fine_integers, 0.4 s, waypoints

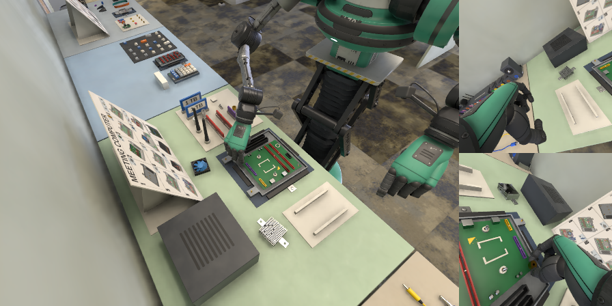R 493 -65 25, 1 0 -100, 93 35 1, 0, tips 8 36 125, 24 57 126, 6 45 69, -10 42 62, -22 40 56. L 414 329 214, 1 0 -100, -100 2 -1, 24, tips 17 -20 107, 16 -74 108, 6 -44 74, -10 -40 66, -21 -39 59. Base. Camera 846 295 703, -39 -47 -79, -72 69 -5
49276,-6494,2486,17757,25735,69,16,766,3575,12503,2387,5669,12576,637,4514,6912,-965,4204,6180,-2170,4029,5619,41433,32900,21423,-22004,22420,-110,2445,1652,-1960,10673,1644,-7448,10768,619,-4362,7388,-990,-4045,6575,-2142,-3927,5929,0,0,0

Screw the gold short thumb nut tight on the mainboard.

49241,-6547,2473,17764,25728,54,58,1913,4466,12189,1772,4773,12184,637,4506,6823,-968,4200,6135,-2147,4031,5631,41410,32881,21439,-22002,22418,-110,2465,1678,-1945,10674,1643,-7435,10763,620,-4371,7388,-991,-4045,6585,-2117,-3929,5936,-6,4,1
